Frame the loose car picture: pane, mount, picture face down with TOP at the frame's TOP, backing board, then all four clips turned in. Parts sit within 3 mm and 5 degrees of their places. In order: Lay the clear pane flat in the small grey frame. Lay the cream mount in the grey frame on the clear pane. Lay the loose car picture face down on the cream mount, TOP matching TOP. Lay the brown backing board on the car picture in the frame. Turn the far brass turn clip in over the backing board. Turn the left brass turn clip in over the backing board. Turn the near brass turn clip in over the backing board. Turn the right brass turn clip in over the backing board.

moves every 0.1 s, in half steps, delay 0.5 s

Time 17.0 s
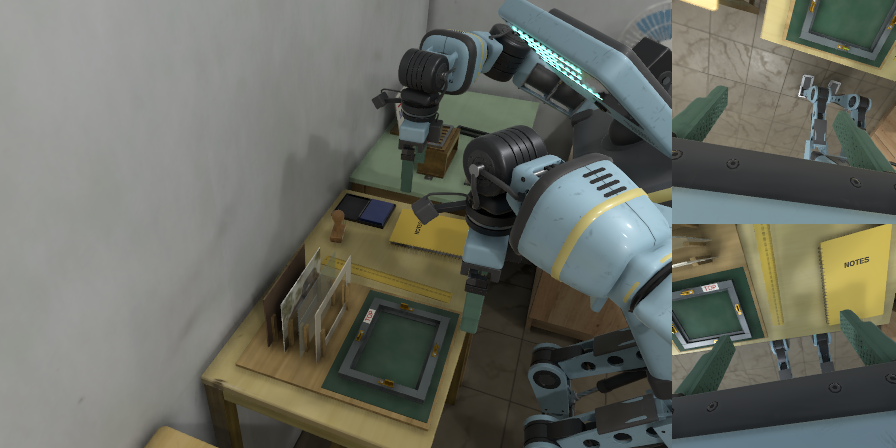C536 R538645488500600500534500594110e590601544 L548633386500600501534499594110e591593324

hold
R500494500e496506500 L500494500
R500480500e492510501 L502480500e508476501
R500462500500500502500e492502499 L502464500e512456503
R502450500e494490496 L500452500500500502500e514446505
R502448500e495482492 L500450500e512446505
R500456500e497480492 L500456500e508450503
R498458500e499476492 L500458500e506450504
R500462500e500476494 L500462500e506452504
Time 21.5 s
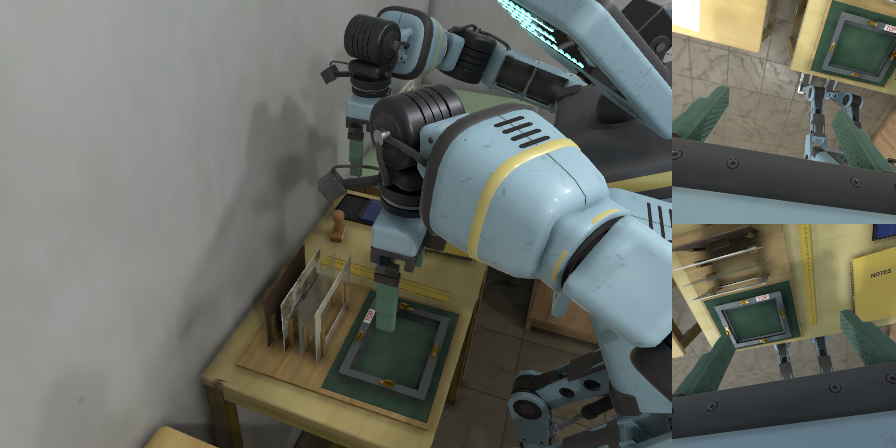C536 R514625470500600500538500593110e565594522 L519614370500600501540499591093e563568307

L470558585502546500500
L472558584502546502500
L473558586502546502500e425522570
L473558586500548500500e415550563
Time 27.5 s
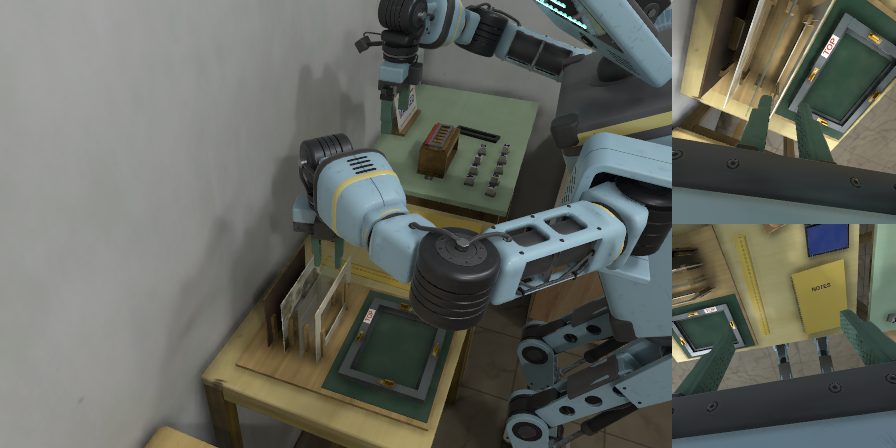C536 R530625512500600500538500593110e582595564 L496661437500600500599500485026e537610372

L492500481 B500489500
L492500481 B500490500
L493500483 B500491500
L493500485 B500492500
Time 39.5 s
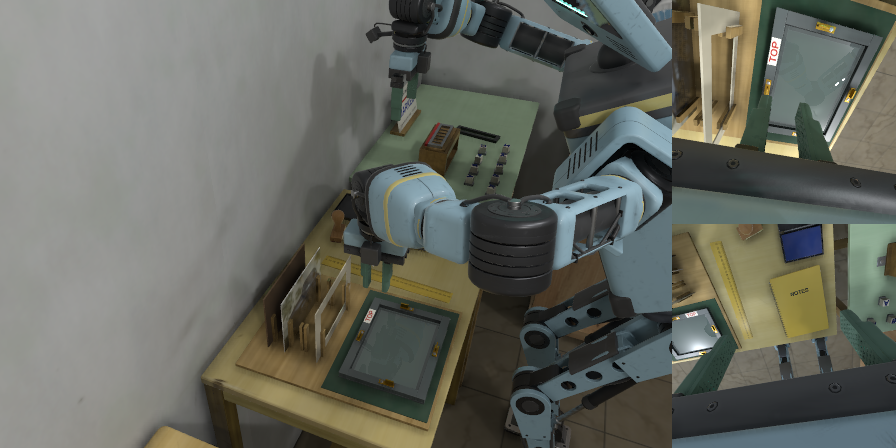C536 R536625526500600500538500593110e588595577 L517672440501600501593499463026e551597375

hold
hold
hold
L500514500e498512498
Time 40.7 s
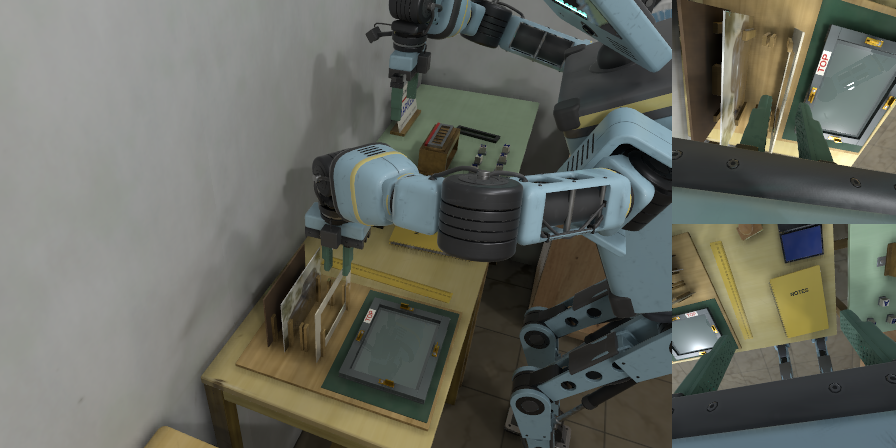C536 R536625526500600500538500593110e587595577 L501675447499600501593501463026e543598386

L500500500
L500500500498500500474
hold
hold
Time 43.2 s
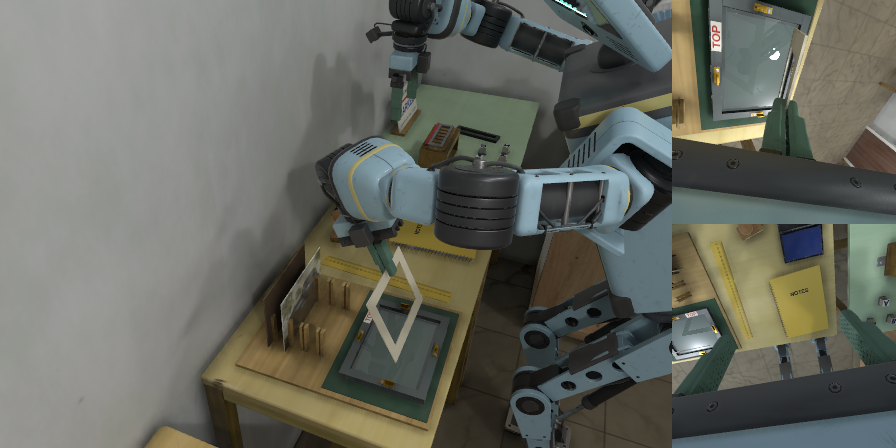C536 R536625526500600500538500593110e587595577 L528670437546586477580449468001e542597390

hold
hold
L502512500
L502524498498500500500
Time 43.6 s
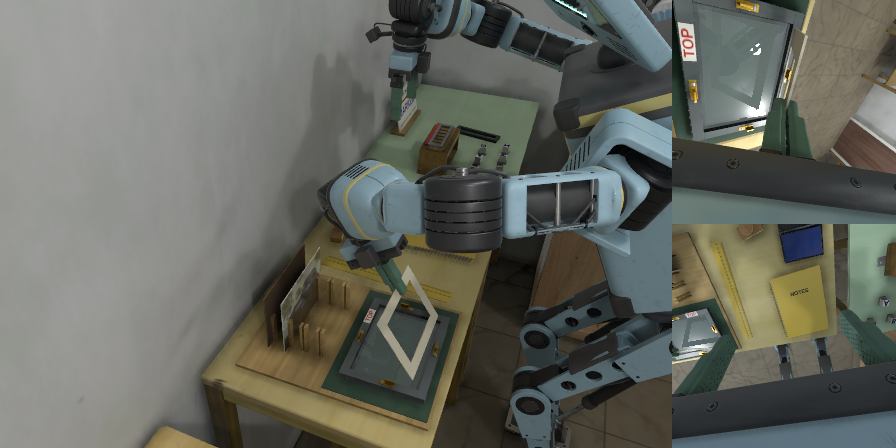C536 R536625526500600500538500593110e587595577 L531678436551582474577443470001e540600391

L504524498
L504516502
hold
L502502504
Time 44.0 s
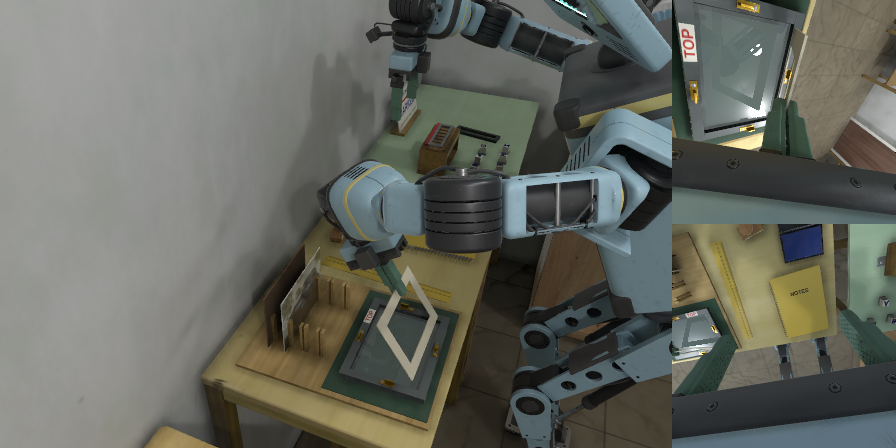C536 R536625526500600500538500593110e587595577 L531679436550583474577444470001e540600392

L502502500502500500500
L502502496504498498500
L501504492506496498500e508510479
L501506492506494498500
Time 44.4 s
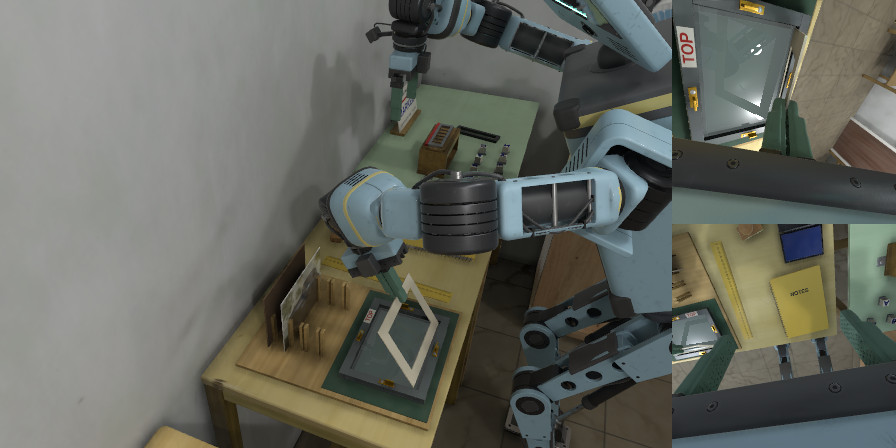C536 R536625526500600500538500593110e587595577 L532683436551582474577443470001e539602392

L501506492
L502502496502500500500
hold
hold
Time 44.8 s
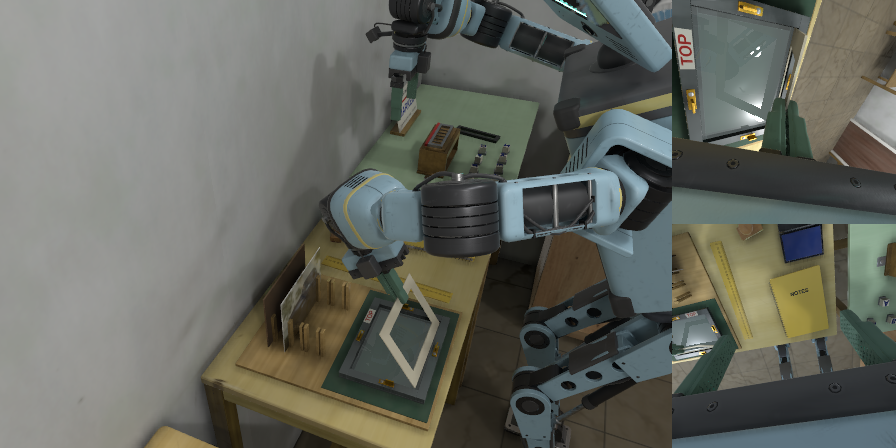C536 R536625526500600500538500593110e587595577 L532683435552582477577443470001e540603391

hold
L500500500500500500540
L500500500500500500540
L500500500500500500540
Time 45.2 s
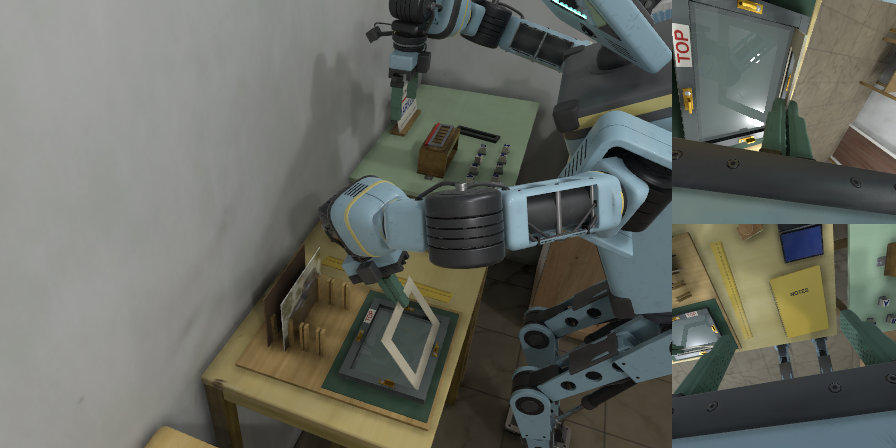C536 R536625526500600500538500593110e587595577 L532684434552582479577443470001e541604389

L500500500500500500540
L500500500500500500529
hold
hold
hold
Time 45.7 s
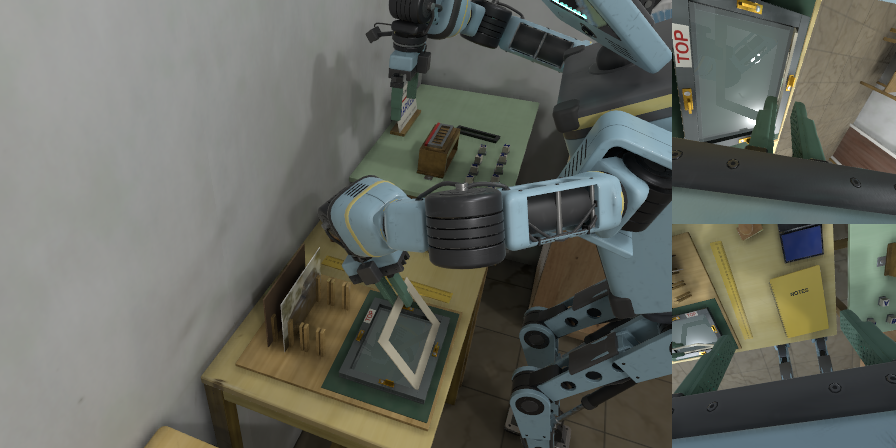C536 R536625526500600500538500593110e587595577 L532684434552582479577443469031e541604389

L498504500500500502500
L494512502503500508500
L488520505507500513500
L485526507510500519500
L483534507510500523500
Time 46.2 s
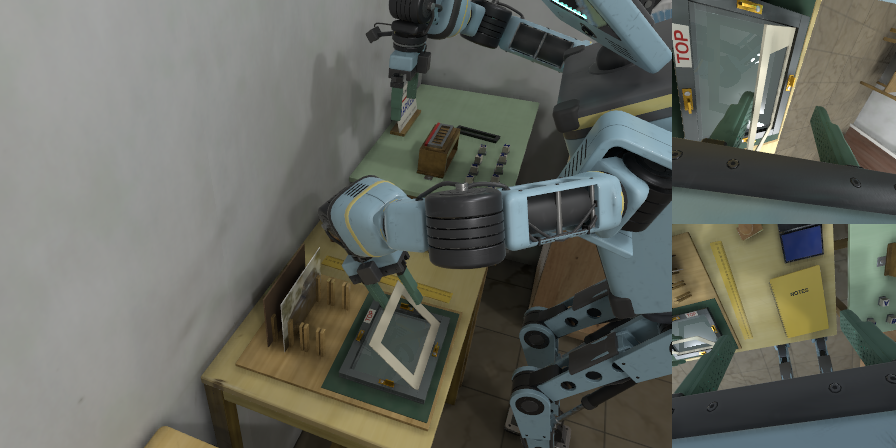C536 R536625526500600500538500593110e587595577 L532684434552582479577443469060e541604389

L480538506510500525500
L482540505510498525500
L484540505510500527500
L486538505508500525500
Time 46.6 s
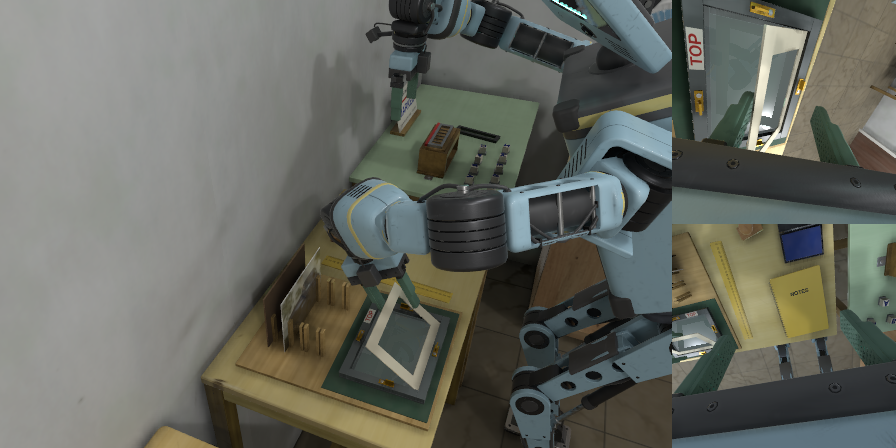C536 R536625526500600500538500593110e587595577 L530688435544588483582452467060e542604387

L490534505508500521500
L494528502507500515500
L496520500505500508500
L496512500
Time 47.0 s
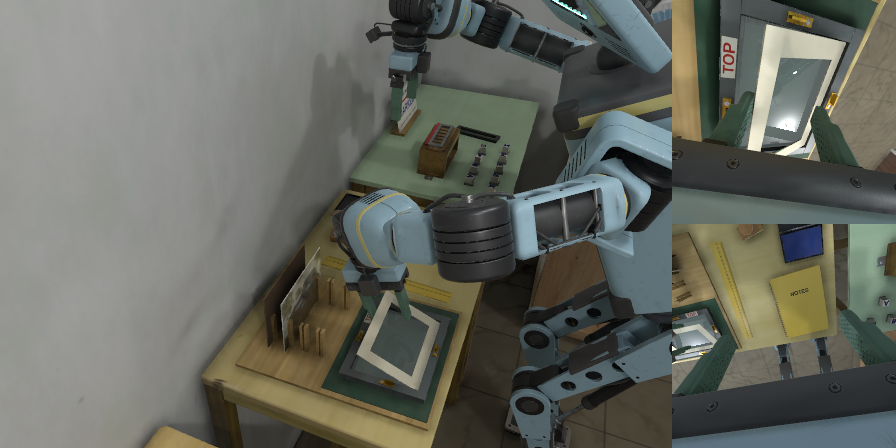C536 R536625526500600500538500593110e587595577 L526696437527596490589471465060e543606384

L494504502
L494500502
L494500502
L494500502
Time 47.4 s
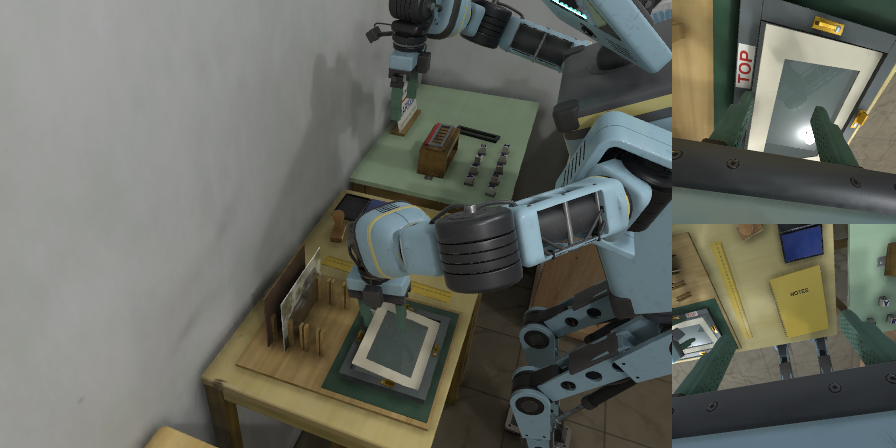C536 R536625526500600500538500593110e587595577 L525702437515599494592484464060e544607382

hold
hold
hold
L498476500500500504466
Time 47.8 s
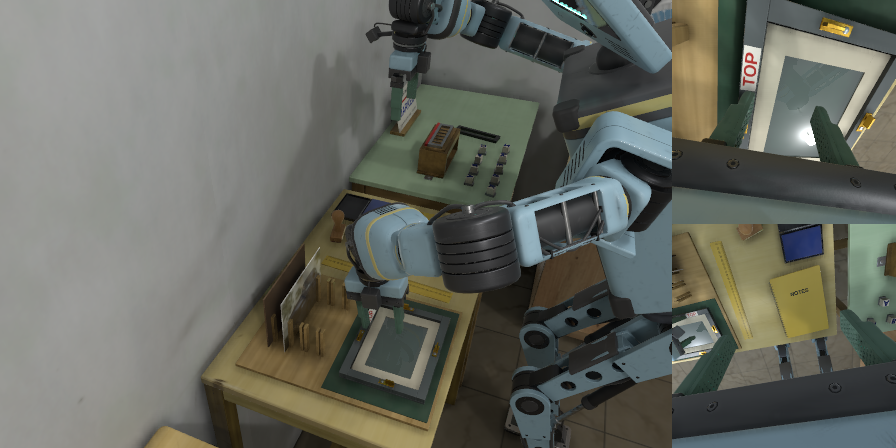C536 R536625526500600500538500593110e587595577 L523703438515599494592484464060e544608383

L494450502503500508500e518486475
L492424503505500510500
L488406503505500512500
L486396505505500514500
L480396506505500514500
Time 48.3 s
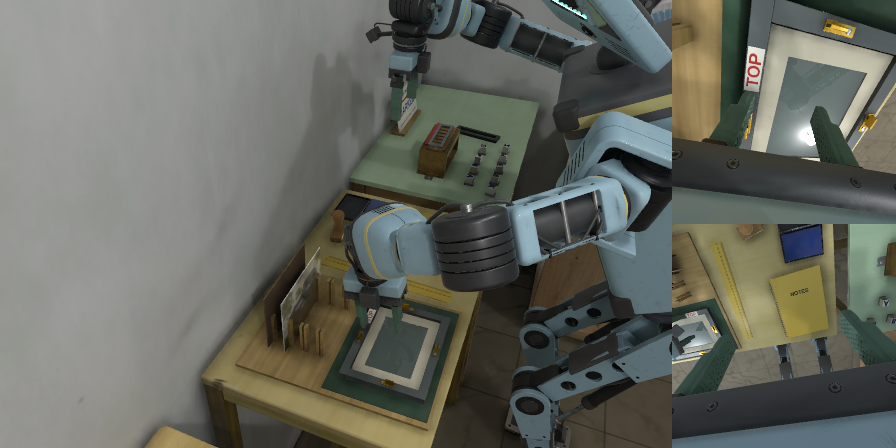C536 R536625526500600500538500593110e587595577 L523702438515599494592484464060e544607382

L456412507505500510500
L429434510503500508500
L409466511e473490538
L397492512500500502500
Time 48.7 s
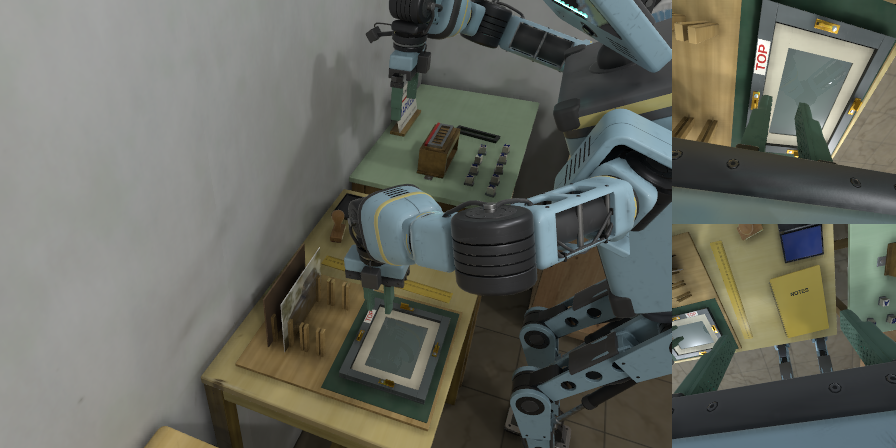C536 R536625526500600500538500593110e587595577 L521685439507600498593493463026e550601375

L394506510
L400508510
L418508508
L440506505
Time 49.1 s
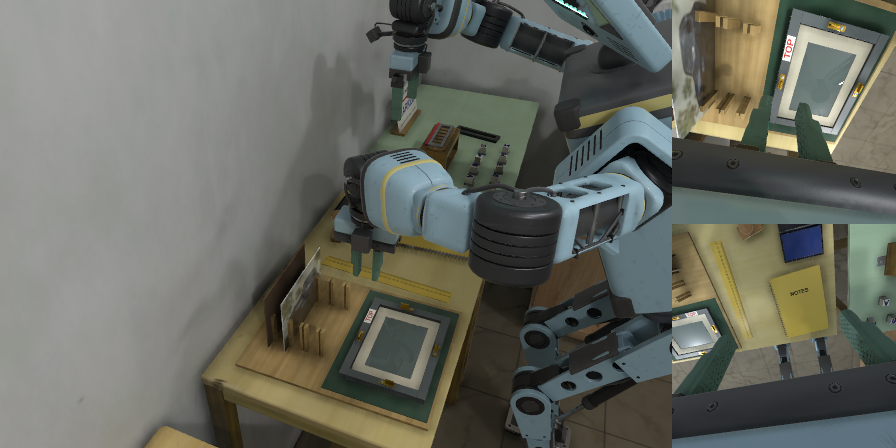C536 R536625526500600500538500593110e587595577 L509667440499600500593501463026e549596378

L468504502
L488502501
hold
hold
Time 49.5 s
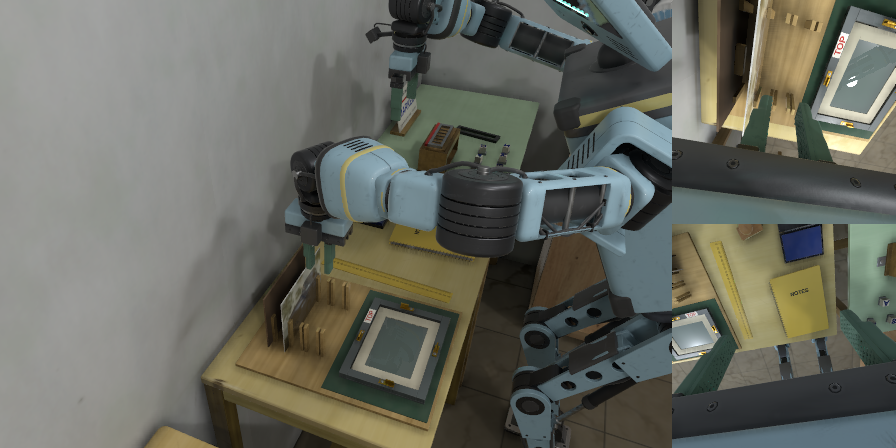C536 R536625526500600500538500593110e588595577 L487668442499600500593501463026e541596391

L500516500
L498530498
L498540498
L496542500
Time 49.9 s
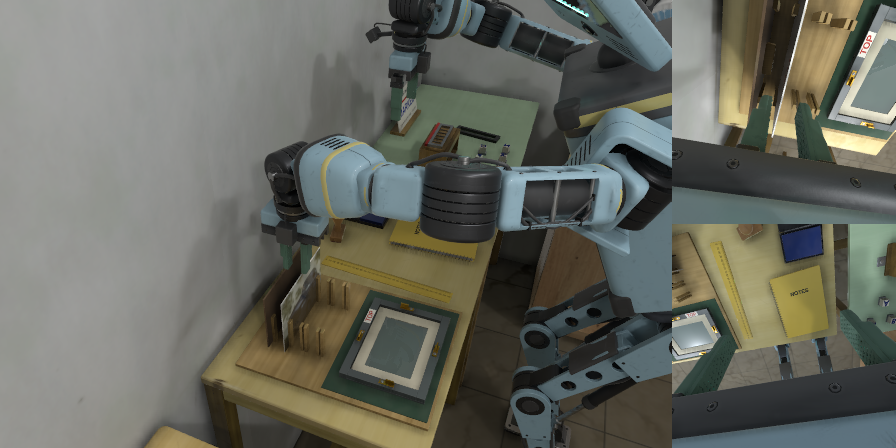C536 R536625526500600500538500593110e588595577 L481668443499600500593501463026e539597394

L498540500500502500500
L500532500
L500518500
hold
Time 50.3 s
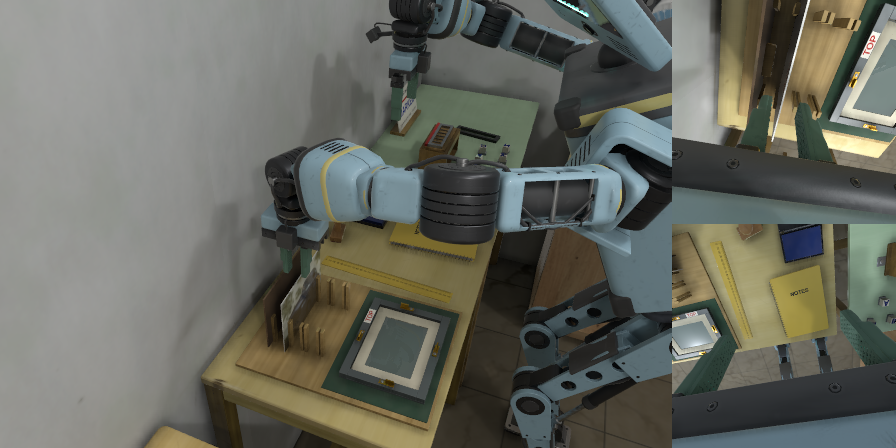C536 R536625526500600500538500593110e588595577 L481673443498600500593501463026e539599395

hold
L500500500
L500500500500500500474
hold
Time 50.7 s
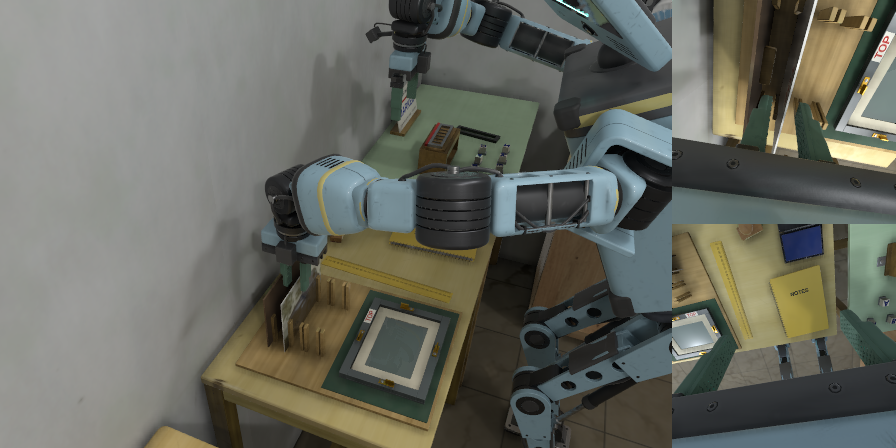C536 R536625526500600500538500593110e588595577 L481681443499600500593501463026e538602396

hold
hold
L500496500
L500478500
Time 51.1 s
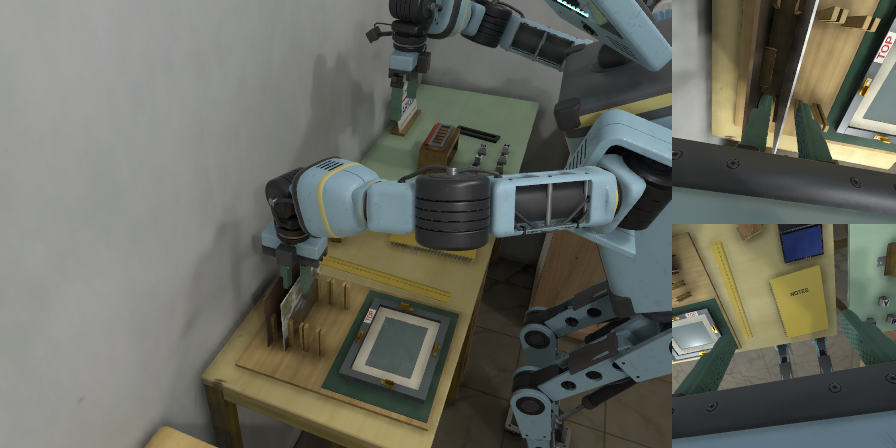C536 R536625526500600500538500593110e588595577 L481681443498600500593502463017e538602396

L500452500
L500426500
L500408500
L500396500
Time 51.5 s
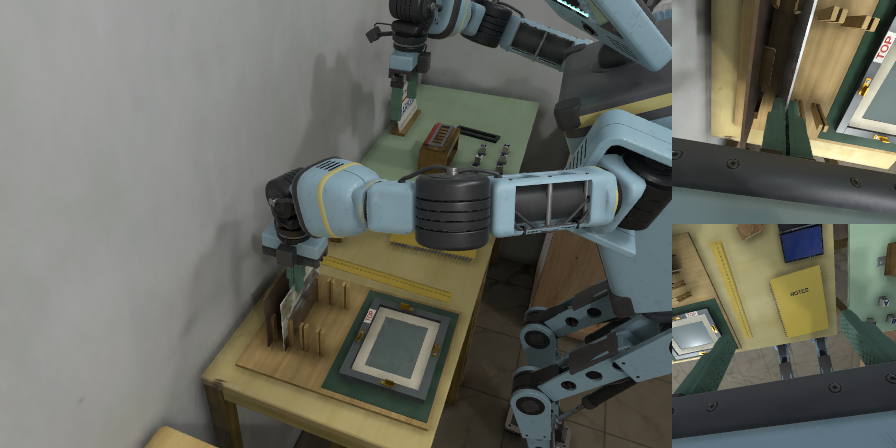C536 R536625526500600500538500593110e588595577 L481681443499600500593501463001e538602396

L502394500500498500500e513466493
L512400499500484500500
L524410494500468500500
L537442491500450500500
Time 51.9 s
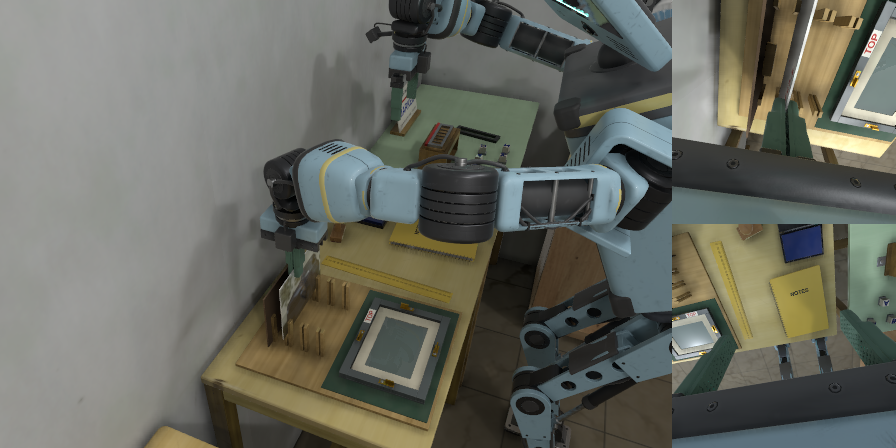C536 R536625526500600500538500593110e588595577 L481666443499600500593501463001e539596394

L545476488500434500500
L549496488500428500500
L549504488500426500500
L549506488500426500500
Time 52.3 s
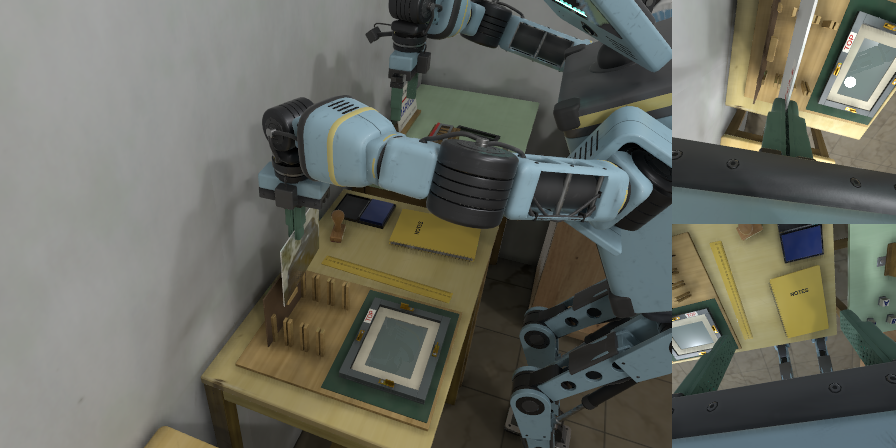C536 R536625526500600500538500593110e587595577 L483644442498600500597502474001e543588392

L549504488500426500500
L549504490500426498500e520506468
L547504490500426498500
L543504491498426498500
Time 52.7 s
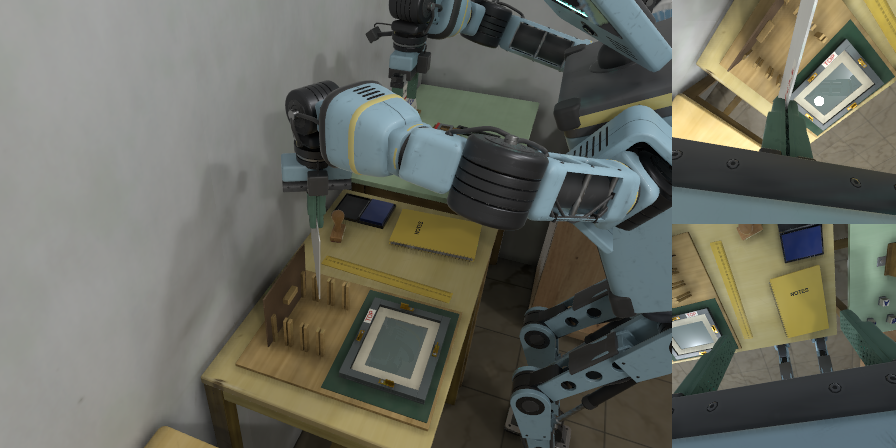C536 R536625526500600500538500593110e587595577 L494642440498600500597502525001e548585385

L544504493496426498500
L542506493494426498500
L540506493494426496500
L540504495494428496500
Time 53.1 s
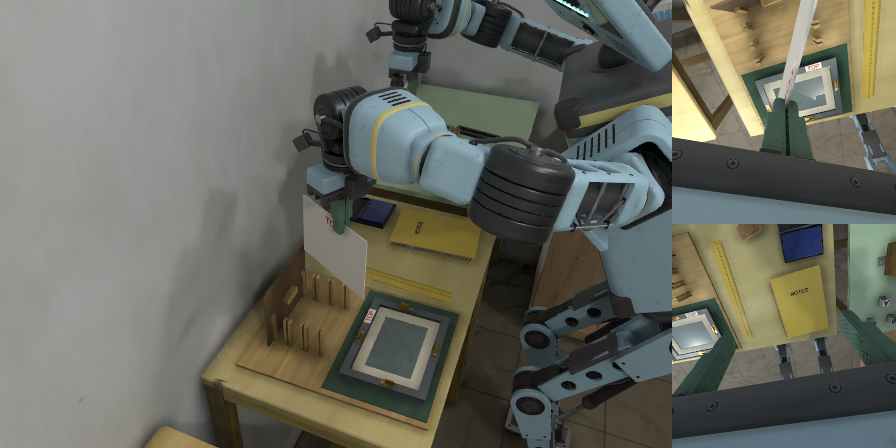C536 R536625526500600500538500593110e588595577 L505643437499600499569501572001e553585378

L538504497494428496500
L536506497492426497500e506500494
L536506497492426495500
L536508499492428495500
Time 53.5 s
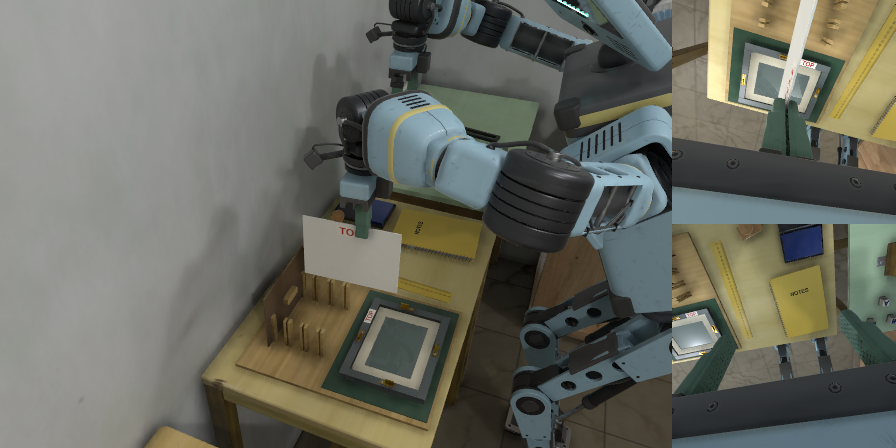C536 R536625526500600500538500593110e588595577 L514644436502600496521504598001e556584375

L536512499489428493500
L532532500481430487500
L524552500474438480500
L514576501466446471500
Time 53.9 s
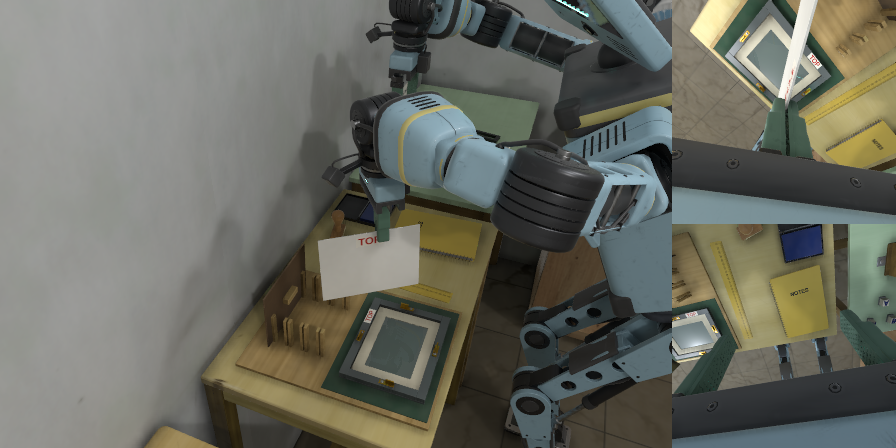C536 R536625526500600500538500593110e587595577 L522645435509599493467509594001e557583374

L508590503463456467500e434522581
L506592504470468470500
L504584502478478478500
L502570502487486487500
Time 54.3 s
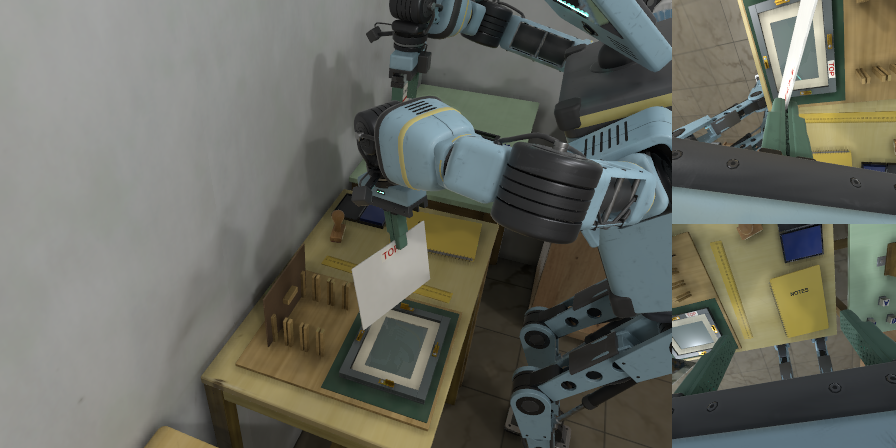C536 R536625526500600500538500593110e588595577 L529652435523596487427526564001e555581378

L500552502
L500528500
L500510500500500500500
hold
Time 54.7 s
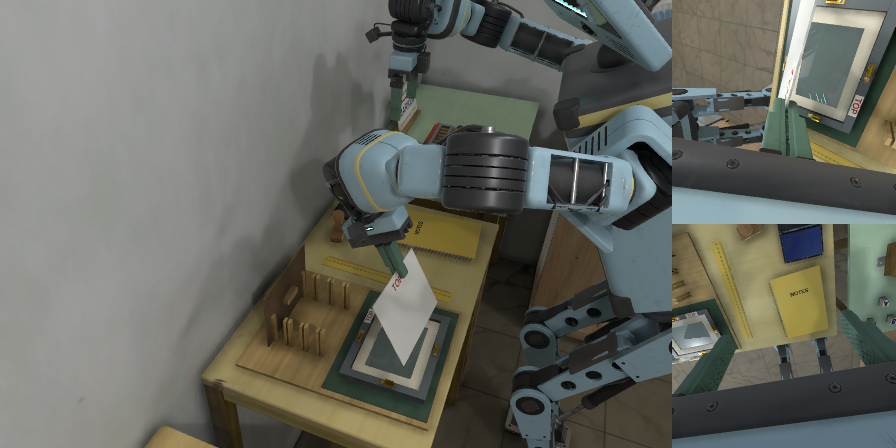C536 R536625526500600500538500593110e587595577 L530671435548584476423554534001e542587394

hold
L504512500
L508524501
L508524501
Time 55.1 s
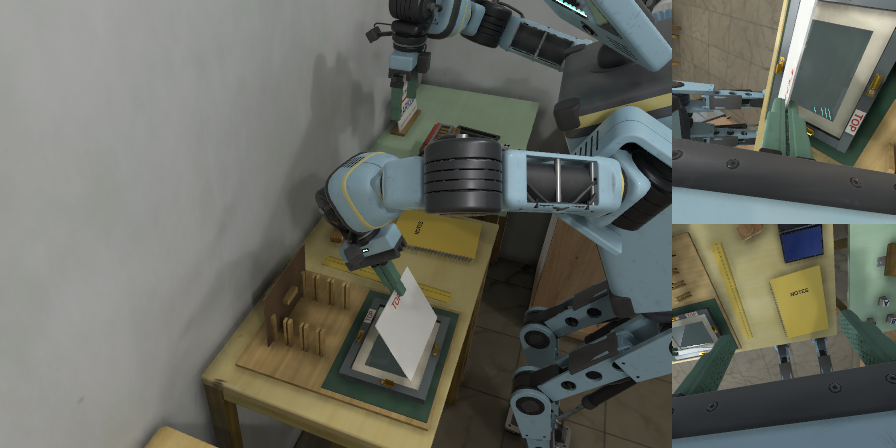C536 R536625526500600500538500593110e587595577 L530678435551582475424557531001e540591397

L504514502
L504506502
L504502502
L502502500502498500500
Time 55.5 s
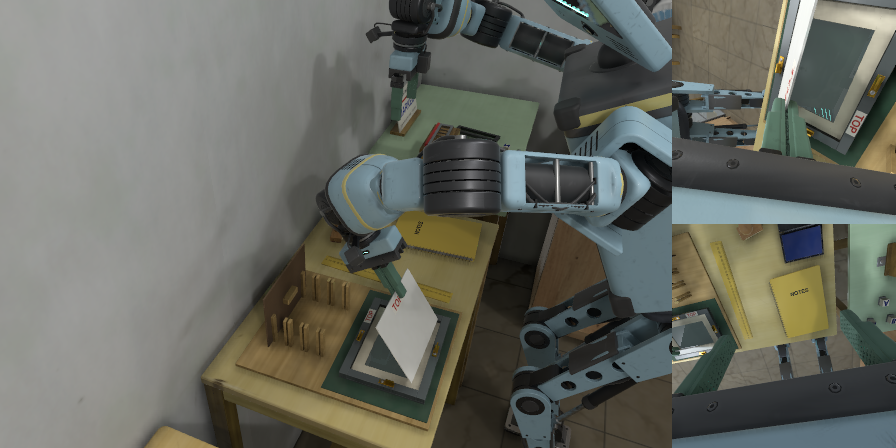C536 R536625526500600500538500593110e587595577 L531681436551582475424557531001e539592398

L500502498504496500500
L500504494506496500500
L501504492506496498500
hold
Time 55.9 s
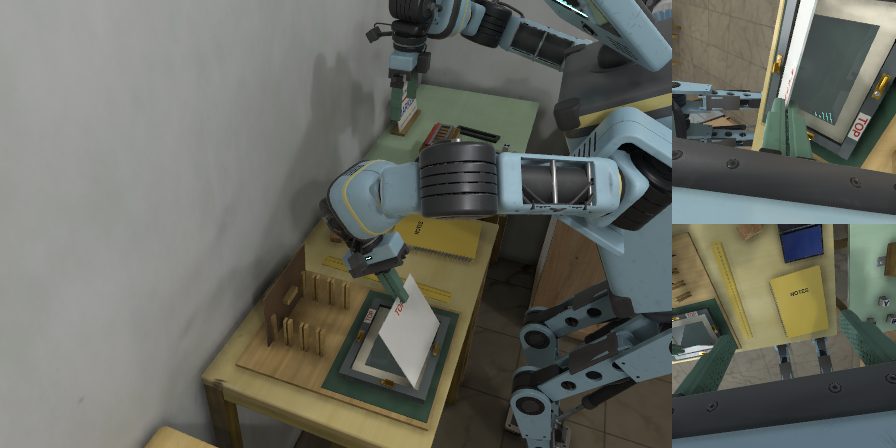C536 R536625526500600500538500593110e587595577 L532683436551582475424557531001e539593398

L504502496
hold
hold
hold
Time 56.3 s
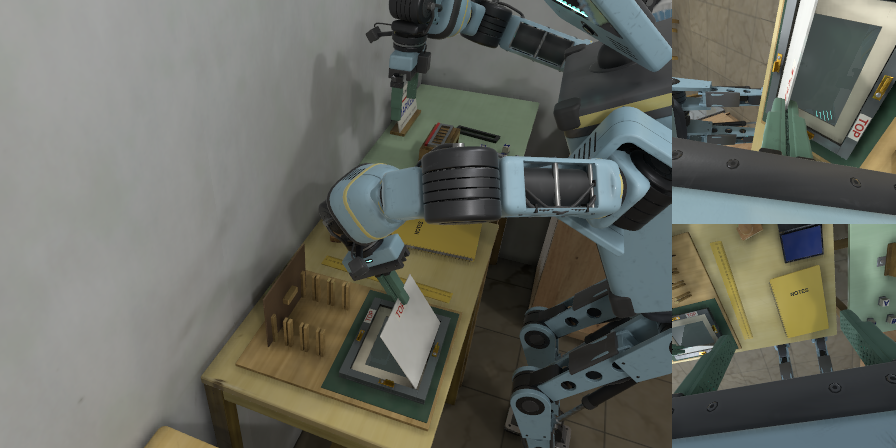C536 R536625526500600500538500593110e587595577 L532683435553582479424557531001e540594395

L502502500498500500540
L502502500498500500540
L502502500500502500540
L500500500500502500540
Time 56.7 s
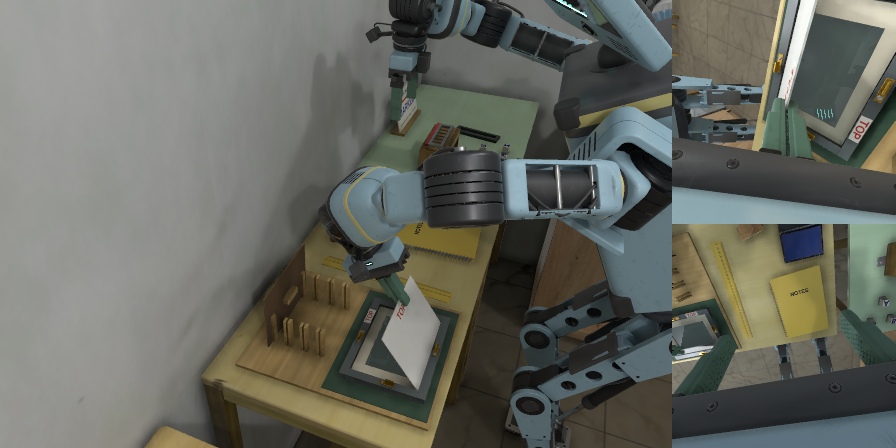C536 R536625526500600500538500593110e587595577 L533683435553582480423557531001e540594394

L500498500500500500526
hold
L500500500
hold
L498504500500500504500
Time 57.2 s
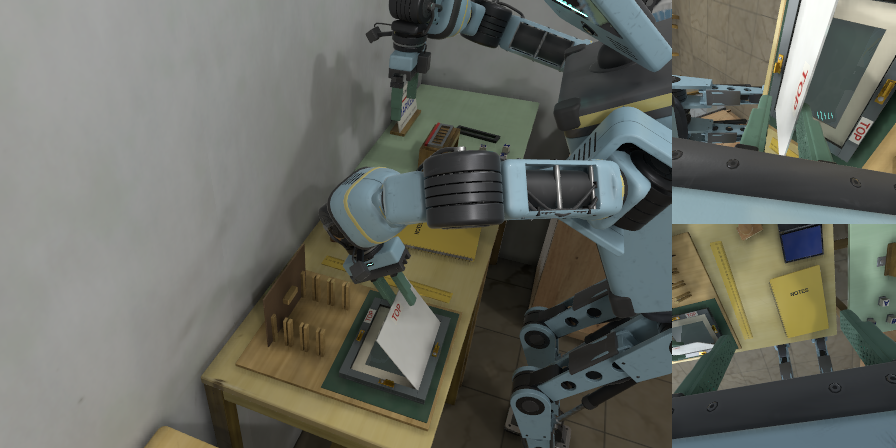C536 R536625526500600500538500593110e587595577 L533684434553582480424557531041e540594395

L494512502501500508500
L488520503503500514500
L484528505508500519500
L481536508510500523500
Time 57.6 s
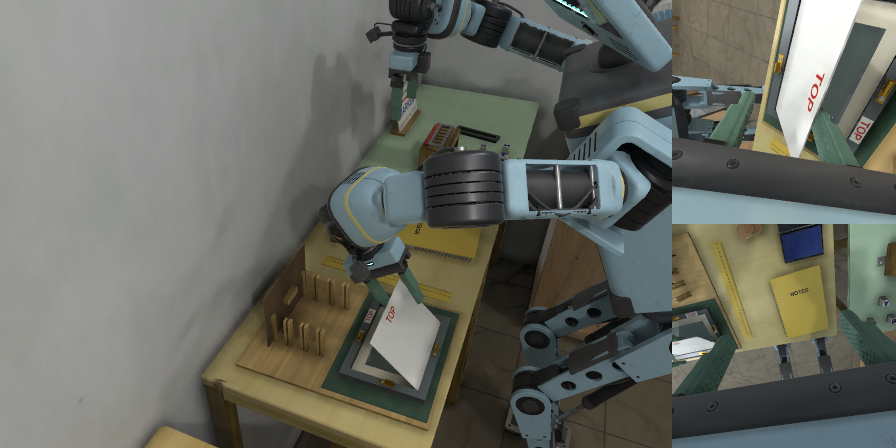C536 R536625526500600500538500593110e588595577 L533684434553582480424557531060e540594395

L481540508510500525500
L482542505510500527500
L484542505510500527500
L486538505510500523500
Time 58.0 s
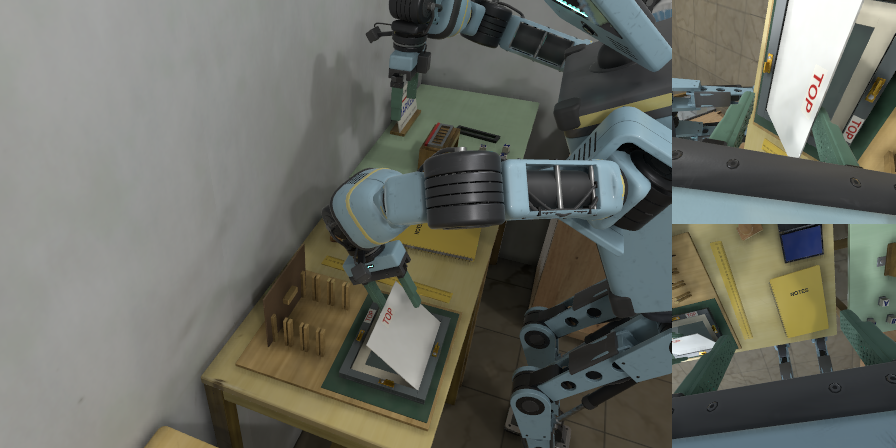C536 R536625526500600500538500593110e587595577 L531688435545588482418548532060e540594394

L490534503510500521500
L494528502507500517500
L496520502
L496512500
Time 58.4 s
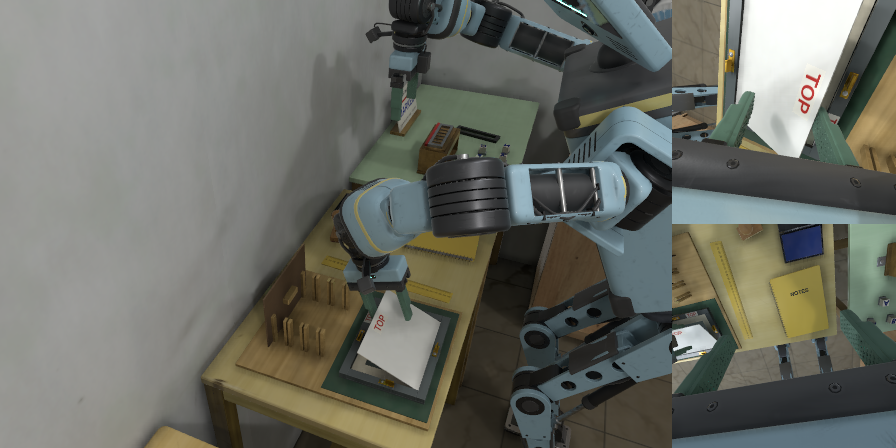C536 R536625526500600500538500593110e587595577 L527697437527596489411529535060e541595391

L494504500
L494500502
L494500502
L494500502
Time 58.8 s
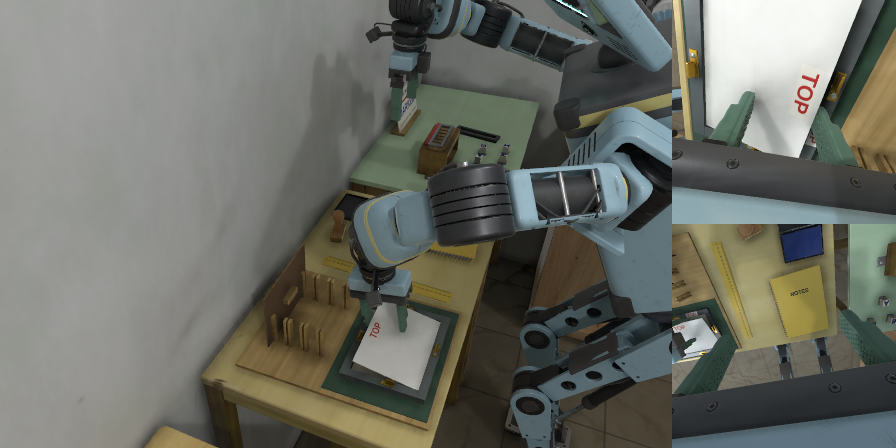C536 R536625526500600500538500593110e587595577 L525703438515599494408516536060e541597390

hold
hold
hold
L498478500500500504467e509494485
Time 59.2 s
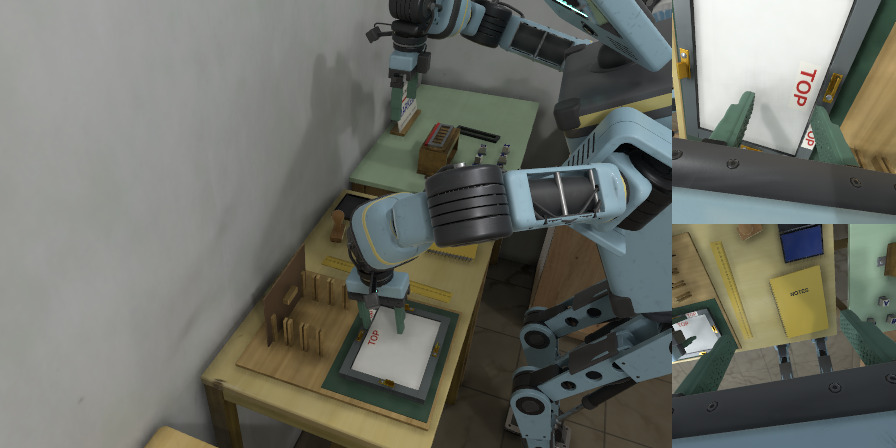C536 R536625526500600500538500593110e588595577 L524703438515599494408516536059e541597391

L494452502502500506500
L492426503503500510500
L490408503505500512500
L488400505505502512500
L485400507505502512500
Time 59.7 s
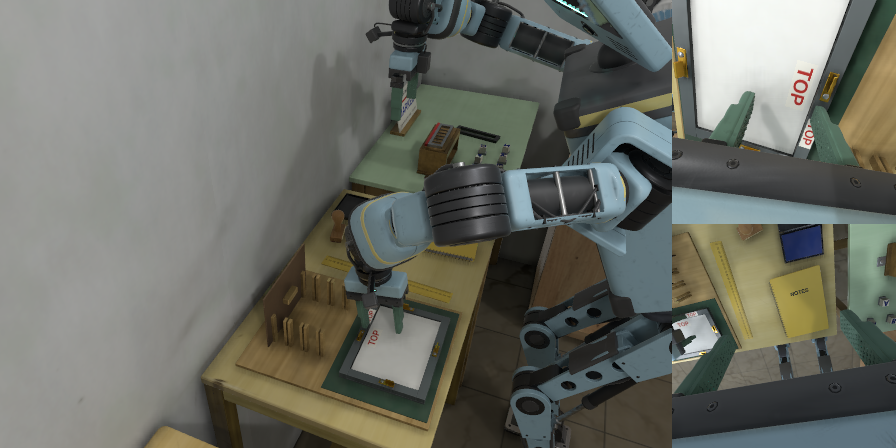C536 R536625526500600500538500593110e587595577 L524703438515599494408516536059e542597390

L465410515503500512500
L444428522503500510500
L422460530
L409486537
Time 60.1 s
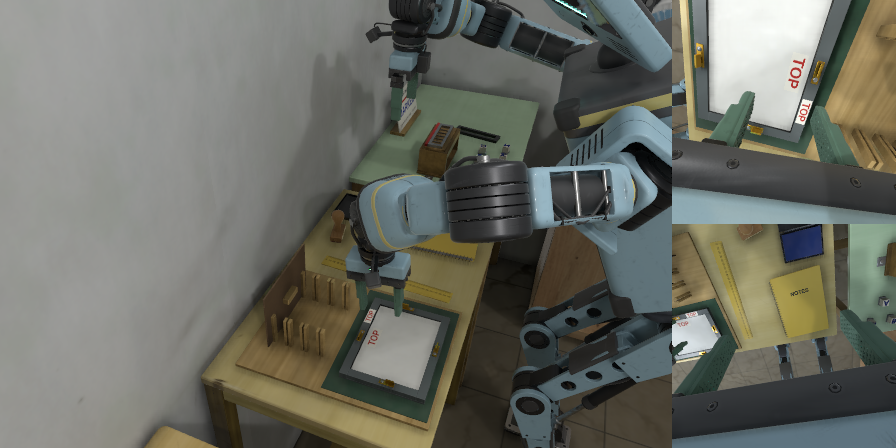C536 R536625526500600500538500593110e587595577 L522686439507600497407508536048e549589382

L405502539
L405506539
L407506537502500502500e461532565
L412506535e462546559
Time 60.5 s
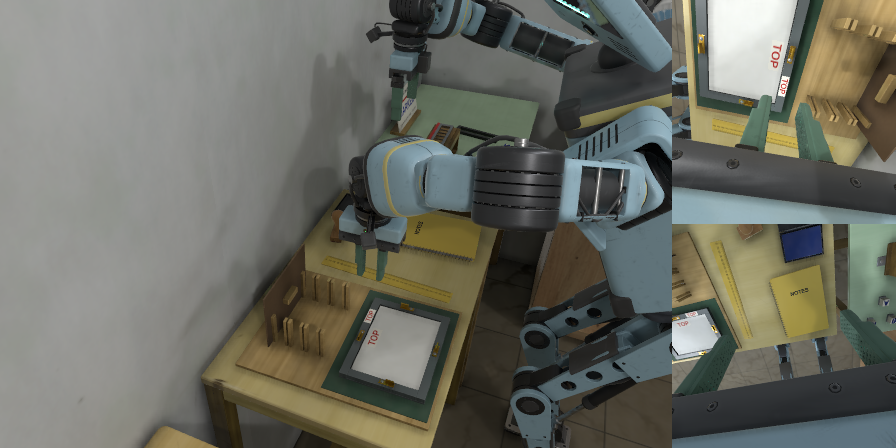C536 R536625526500600500538500593110e587595577 L512668442499600500407499537026e549583385

L428508528e470546550
L447506520500500500500e477536544
L471504510e490518525
Le498504506
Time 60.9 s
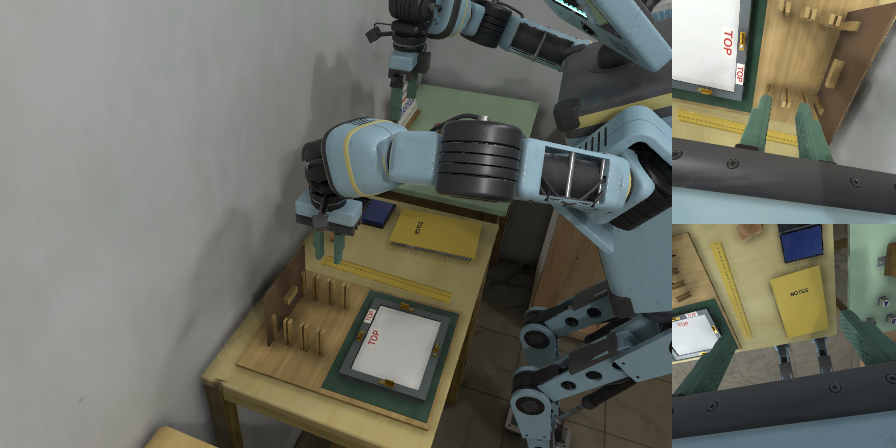C536 R536625526500600500538500593110e587595577 L491668451499600500407500537026e540586401

hold
hold
L500514500
L500530500
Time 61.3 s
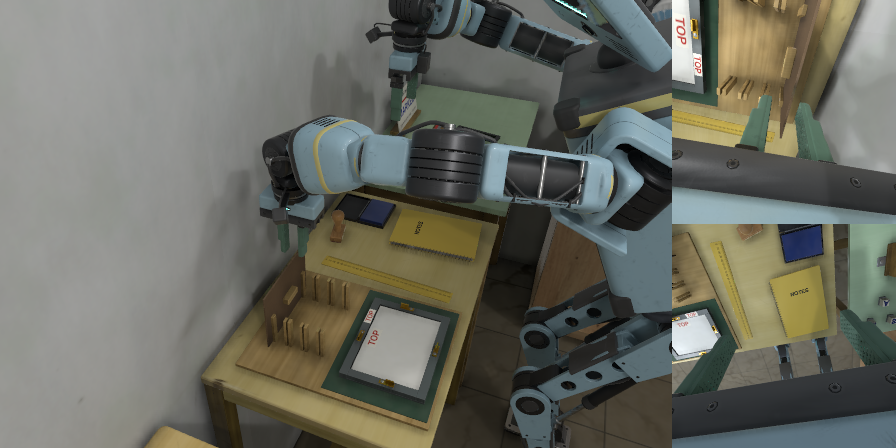C536 R536625526500600500538500593110e587595577 L477669456500600500407499537026e535594410

L500540500
L500542500
L500538502
L500532500
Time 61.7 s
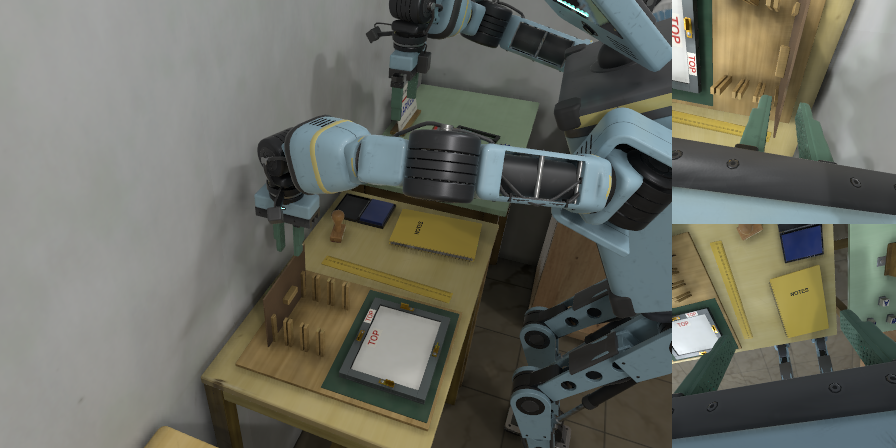C536 R536625526500600500538500593110e588595577 L477669456499600500407499537026e535594410

L500518500
hold
hold
hold
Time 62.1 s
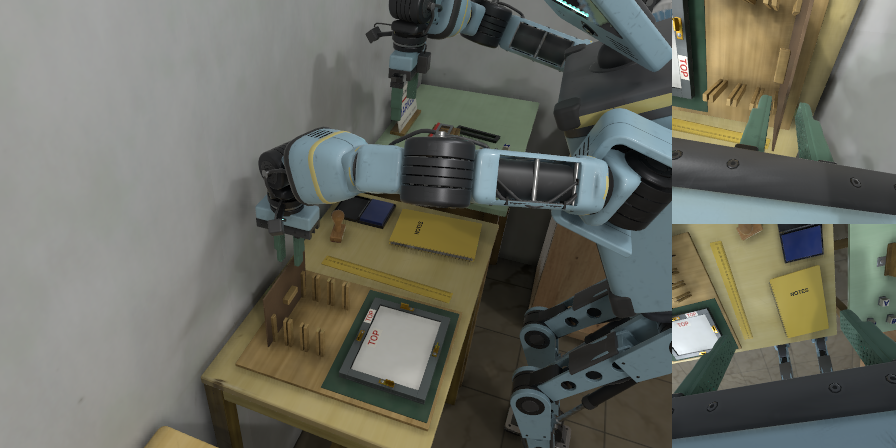C536 R536625526500600500538500593110e587595577 L477678456499600500407499537026e534598411

L500500500500500500474
hold
hold
hold
